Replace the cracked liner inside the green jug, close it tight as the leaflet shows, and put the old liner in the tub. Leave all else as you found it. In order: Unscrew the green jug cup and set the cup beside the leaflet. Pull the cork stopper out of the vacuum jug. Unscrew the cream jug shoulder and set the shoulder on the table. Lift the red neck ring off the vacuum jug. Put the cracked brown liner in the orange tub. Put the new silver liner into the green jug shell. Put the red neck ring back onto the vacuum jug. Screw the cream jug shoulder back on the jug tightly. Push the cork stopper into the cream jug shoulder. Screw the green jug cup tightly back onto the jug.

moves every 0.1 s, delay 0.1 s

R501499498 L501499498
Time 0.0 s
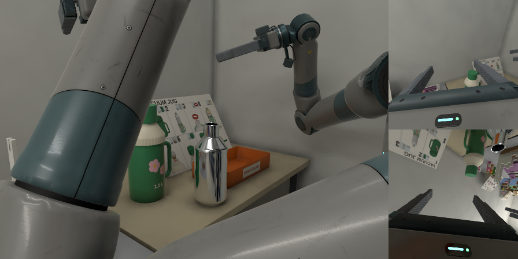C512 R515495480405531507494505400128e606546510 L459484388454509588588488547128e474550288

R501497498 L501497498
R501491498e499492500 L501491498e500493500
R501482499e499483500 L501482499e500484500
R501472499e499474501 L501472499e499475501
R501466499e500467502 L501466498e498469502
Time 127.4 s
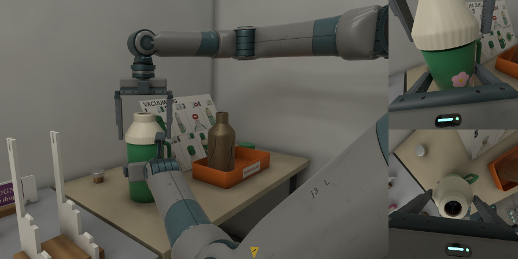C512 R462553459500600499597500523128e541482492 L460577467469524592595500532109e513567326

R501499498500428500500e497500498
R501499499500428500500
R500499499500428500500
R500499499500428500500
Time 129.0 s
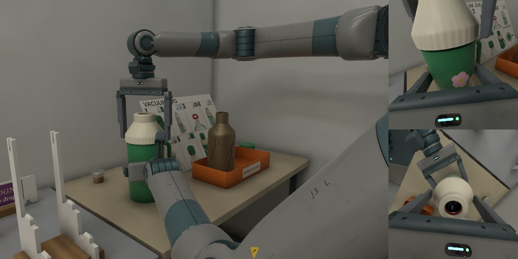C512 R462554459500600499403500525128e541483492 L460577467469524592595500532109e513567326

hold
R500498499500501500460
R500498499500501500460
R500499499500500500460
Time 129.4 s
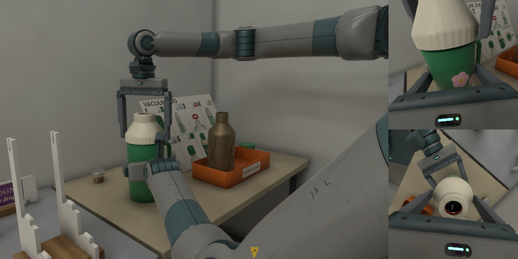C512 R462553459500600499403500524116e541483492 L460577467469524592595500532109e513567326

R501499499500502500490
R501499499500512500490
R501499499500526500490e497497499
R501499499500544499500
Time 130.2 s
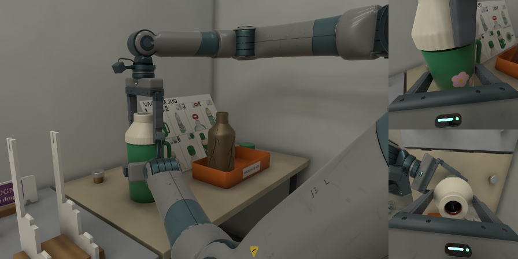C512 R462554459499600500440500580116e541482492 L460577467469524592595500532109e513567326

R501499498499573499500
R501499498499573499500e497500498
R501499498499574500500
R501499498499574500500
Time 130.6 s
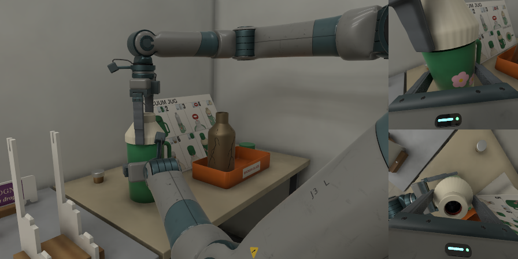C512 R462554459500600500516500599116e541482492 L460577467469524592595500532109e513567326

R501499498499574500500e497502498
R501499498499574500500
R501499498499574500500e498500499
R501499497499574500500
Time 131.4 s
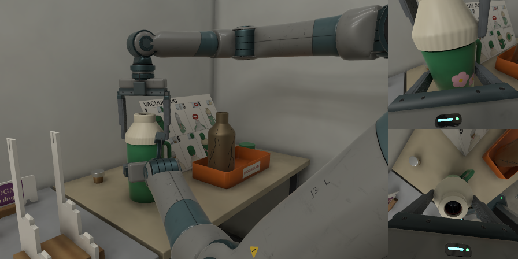C512 R462554459500600500598500479116e541482492 L460577467469524592595500532109e513567326

R500499497499552501500
R500499498499533501500
R500499498499518501500
hold
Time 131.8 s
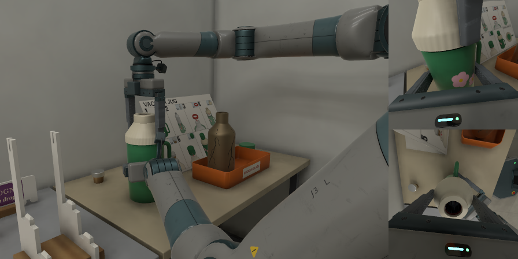C512 R462554459501600500573500432116e541482492 L460577467469524592595500532109e513567326

hold
hold
hold
R500499498500500501512
R500499498500497501500
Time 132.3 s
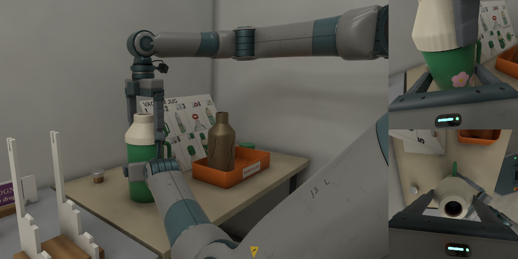C512 R462554459500600500570500429115e541483492 L460577467469524592595500532109e513567326

R500499498500484501500e498498499
R501498499500468500500
R501498499500451500500
R501499499500439500500
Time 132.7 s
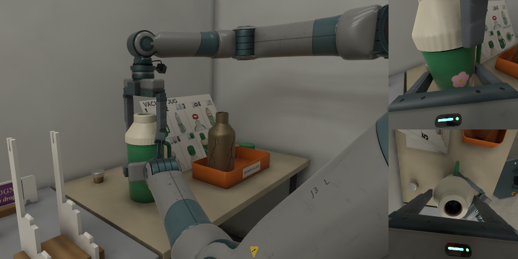C512 R462554459500600500579500439127e541482492 L460577467469524592595500532109e513567326

R500499499500433500500e498501499
R501499499500430500500
R501498499500429500500
R501499498500428500500e498500499
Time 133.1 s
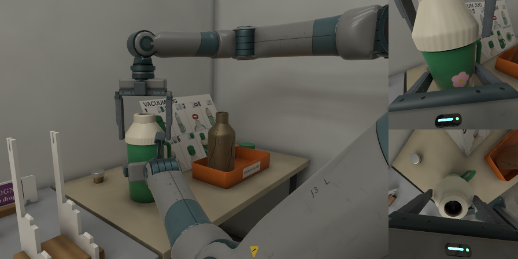C512 R462554459500600500600500503127e541482492 L460577467469524592595500532109e513567326

R501499499500428500500
R500499499500428500500
R500499499500428501500
R501499499500428501500e498501499
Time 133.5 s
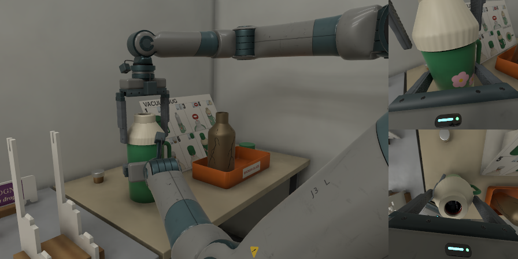C512 R462554459500600499568500573127e541482492 L460577467469524592595500532109e513567326

R501499499500428501500
R501498499501428500500
R501499499501428500500
R501499498501428500500e497499498
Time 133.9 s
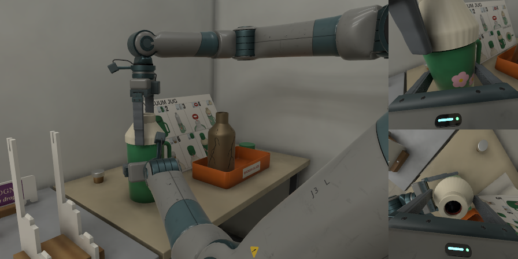C512 R462554459500600499495501600127e541483492 L460577467469524592595500532109e513567326

R501499498500428501500
R500498498500429501500
R501499499500437500500
R501499499501448500500
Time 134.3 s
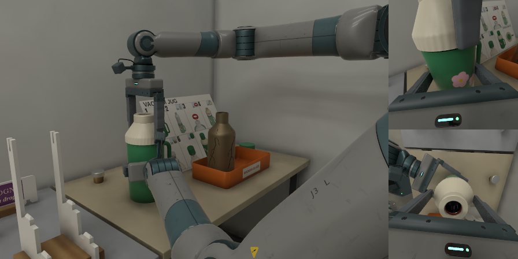C512 R462554459500600499426500567127e541482492 L460577467469524592595500532109e513567326

R501499499500466500500
R500498499500481501500
hold
hold
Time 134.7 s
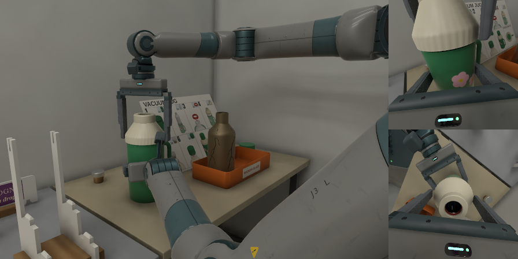C512 R462554459500600499404500527127e541483492 L460577467469524592595500532109e513567326

hold
R501499499
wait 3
R501499498
hold
hold
R501499499500500500460
R501499499500500500460
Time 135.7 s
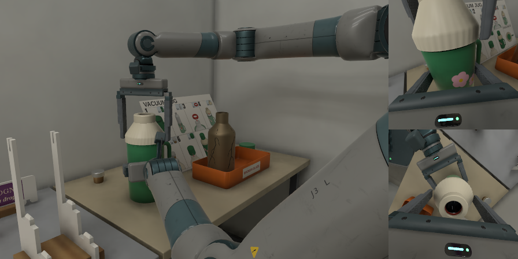C512 R462554459499600499403500525127e541483492 L460577467469524592595500532109e513567326

R501499499500500500460
R501499499500502500500
R501499499500511500500e497498498
R501499499500524500500
R501499499500540499460
R501499498500553499490
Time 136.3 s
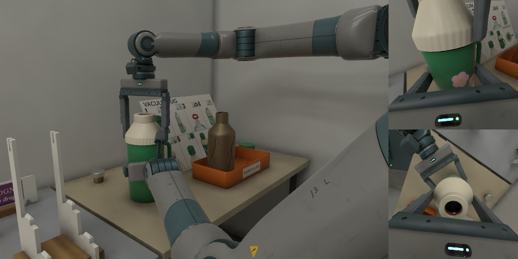C512 R462554459499600499408500538116e541483492 L460577467469524592595500532109e513567326

R501499498500561499490e496500497
R501499498500565499490
R502499498500567499500
R502499498500567499500e498501498
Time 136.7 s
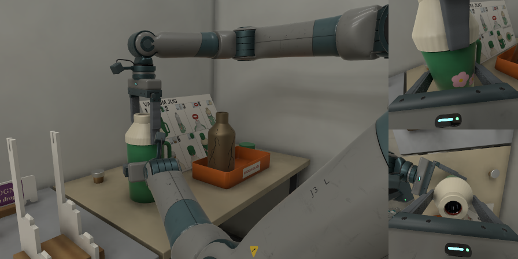C512 R462554459499600500450500587116e541483492 L460577467469524592595500532109e513567326

R502499498499567499500
R502499498499567499500e497499498
R502499498499567499500
R502499498499567499500
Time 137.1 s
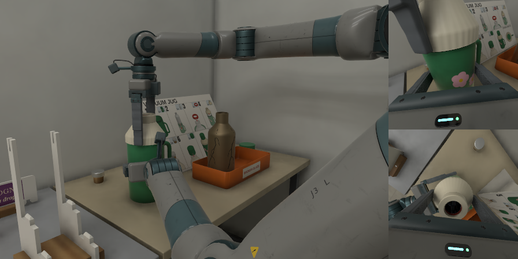C512 R462554459499600500522500598116e541483492 L460577467469524592595500532109e513567326

R502499497499567499500
R501499497499567500500e497500498
R501499497499567500500
R501499497498567500500
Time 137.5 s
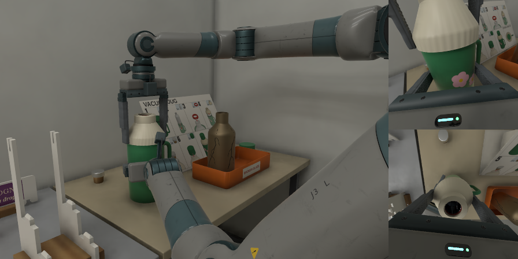C512 R462554459500600501582500558116e541483492 L460577467469524592595500532109e513567326

R501499497498567500500
R501499497499565500500e499501499
R501499497499557500500
R501499497499546501500
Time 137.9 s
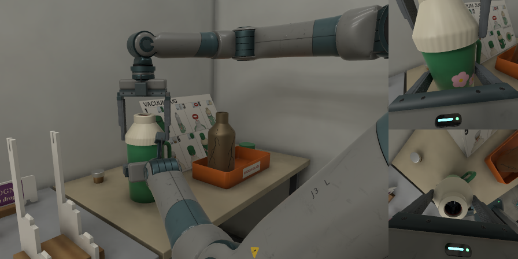C512 R462554459500600500599500489116e541483492 L460577467469524592595500532109e513567326

R500499497499534501500
R500499497499525501500
R500499497499517501500
hold
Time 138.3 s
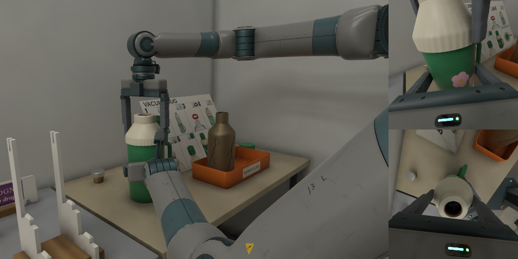C512 R462554459500600500589500455116e541483492 L460577466470524592595500531109e511566325

hold
hold
hold
R501499499500500500500
hold
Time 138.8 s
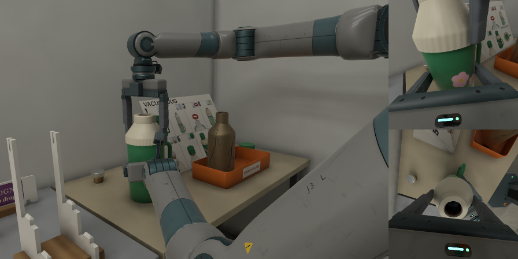C512 R462554459500600500587500451116e541483492 L460577466471524593595500530109e511565325

hold
hold
R501499499500501500512
hold
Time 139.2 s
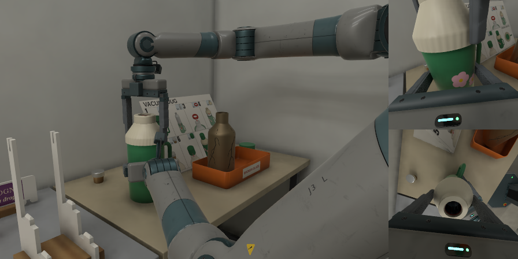C512 R462554459500600500588500452116e541483492 L460577466470524592595500531109e512566325

hold
hold
R500498498
R500488498
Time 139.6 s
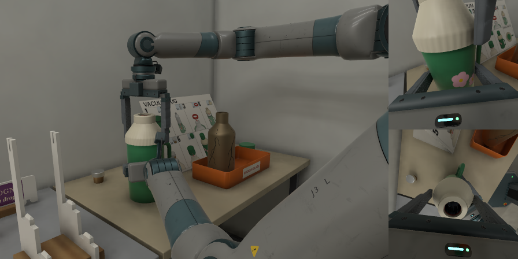C512 R462554459500600500587500451128e541483492 L460577467469524592595500532109e513567326

R500475498500499501495
R499456500500491503500
R498442504501481505495
R494440513503472507500
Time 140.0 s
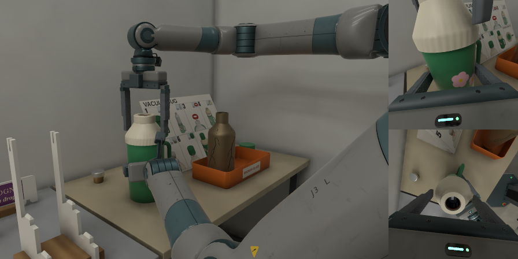C512 R462546459499600500589501455118e541480492 L460577467469524592595500532109e513567326

R490450523504467508492e508478505
R482474533506461509500e507489505
R473499541507455510491e506502505
R465521542509449511500e504517504
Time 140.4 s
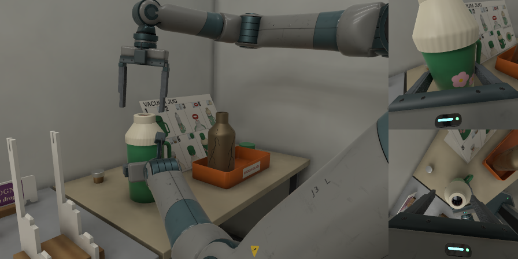C512 R458532467489599502599511491100e545473494 L460577467469524592595500532109e513567326

R460535538511445513491e502525503
R456542531513443514500e498529500
R454546524514442515491e493533496
R452547518516442515500e490534492
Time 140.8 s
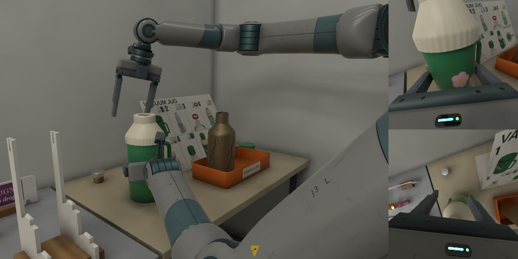C512 R445543479475597502584521549082e546479496 L460577467469524592595500532109e513567326

R450549513517443516492e486537488
R449551510519445516500e483538483
R450553506519448516495e480541478
R454554504518454515500e476543473
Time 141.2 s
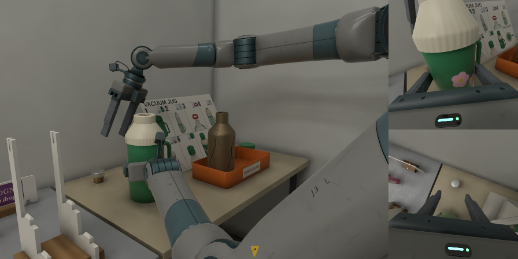C512 R429559484460592497535518592070e542489493 L460577467469524592595500532109e513567326

R460555503516460514500e477544470
R470549502513470512500e480538473
R480539502509479509500e485531476
R489525501506488506500
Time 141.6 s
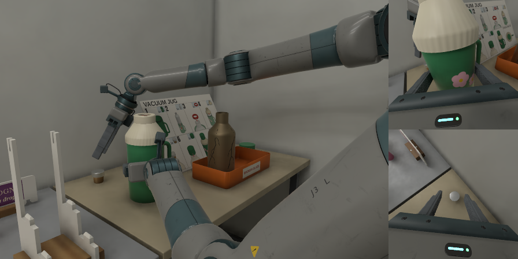C512 R417576485450586492492505600070e536502485 L460577467469524592595500532109e513567326

hold
R499505499
hold
hold
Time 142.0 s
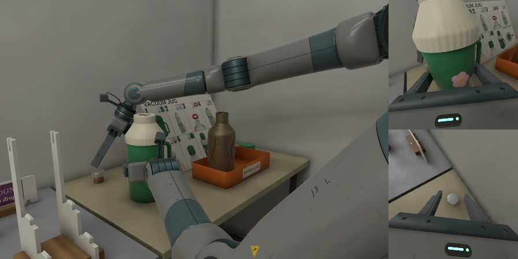C512 R415581485447585491484501599070e534506482 L460577467469524592595500532109e513567326

hold
hold
hold
R501498498
hold
R501497498
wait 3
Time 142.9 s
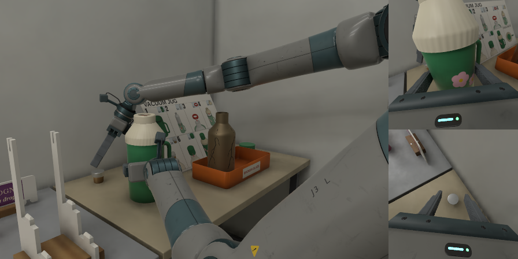C512 R415580485447584491485501599070e534506482 L460577467469524592595500532109e513567326

R500506499
R498515500
R498522500501501499500
R498524500501501499488
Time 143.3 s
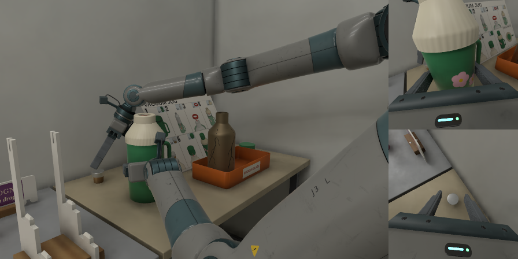C512 R414583485447585491484501599070e533507481 L460577467469524592595500532109e513567326

R500520500
R500516499
hold
hold
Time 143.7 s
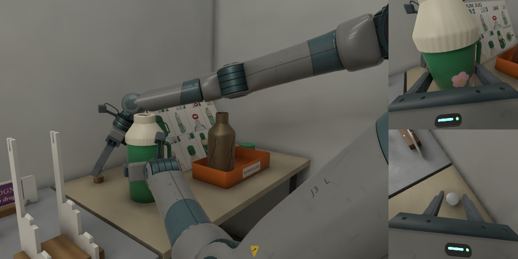C512 R414590486448585492485500599058e531511476 L460577467469524592595500532109e513567326

R502500498
hold
R502499498500500501460
R502499498500500501460
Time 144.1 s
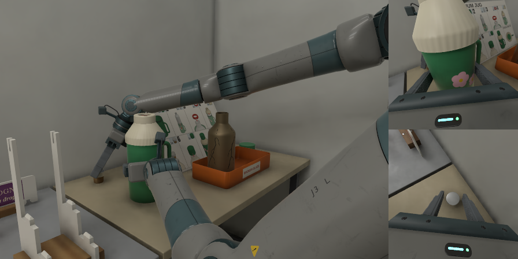C512 R414591486448585492485500599058e530512475 L460577467469524592595500532109e513567326

R502498499500500500460
R501498499500500500490
R501498499500500500490
R501498498500500500490
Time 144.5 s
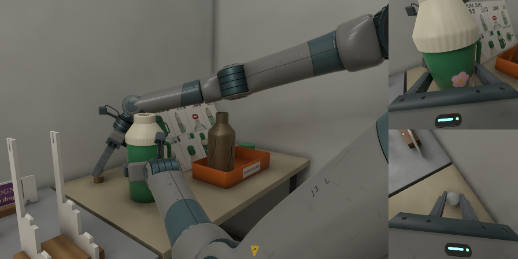C512 R414591486448585492485500599039e531512476 L460577467469524592595500532109e513567326

hold
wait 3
R502489498
R502478498500501500500
R503461498500503500500
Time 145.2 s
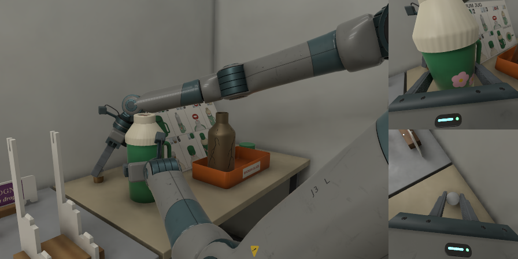C512 R414590486448585492485500599039e531512476 L460577467469524592595500532109e513567326

R505447496500504500500e510469521
R508436494500506500500
R512431491500508500500
R516429488500509500500
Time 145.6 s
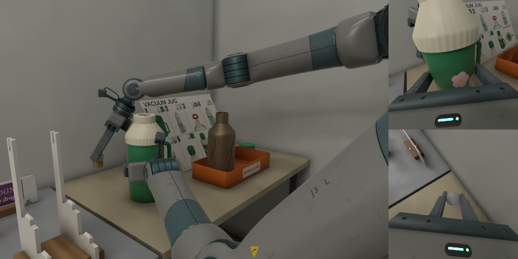C512 R415574485447585495490500600039e534503483 L460577467469524592595500532109e513567326

R519429485500510500500
R523430483500511499500
R527432481499512499500e515460516
R531435479499512499500
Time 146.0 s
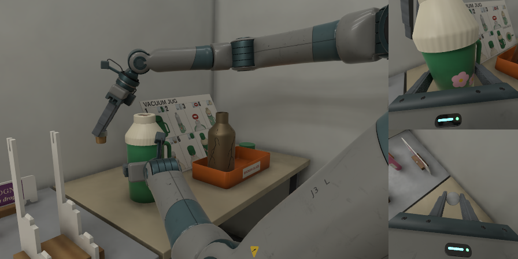C512 R421552481447585501502500600039e540491491 L460577467469524592595500532109e513567326

R535437477500512500500
R539441475500512500500
R544445474500512499500
R549451473500512499500
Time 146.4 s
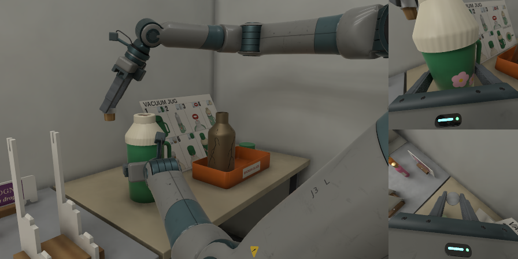C512 R431532474447584508515500599039e547479496 L460577467469524592595500532109e513567326

R554458471500511499500e519475510
R558471470500510499500e521480511
R558485470499508499500e519488510
R550500475499507499500e515496508
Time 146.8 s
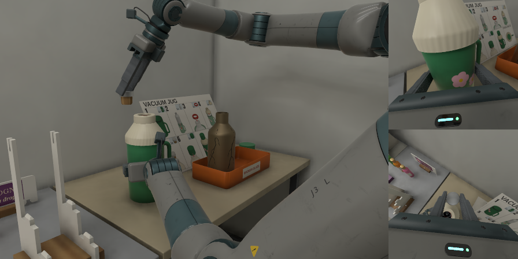C512 R448520465448584515527500596039e554471500 L460577467469524592595500532109e513567326

R537509481
R522510488
R511507493500501499500
hold
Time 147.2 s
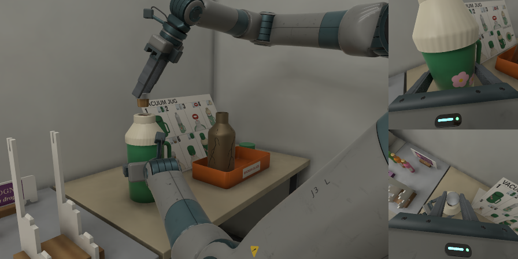C512 R459522460449584517532500595039e558470503 L460577467469524592595500532109e513567326

hold
hold
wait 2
R501506499
R501512499
